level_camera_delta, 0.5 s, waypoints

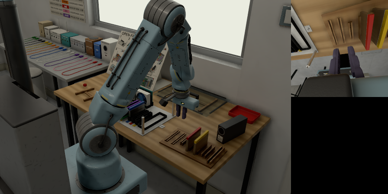R 145 610 1016, 0 100 0, 75 0 -66, 18. Base. Camera 742, 0 46 89, 100 0 0

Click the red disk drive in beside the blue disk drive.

R552518450500499500500 B500500500
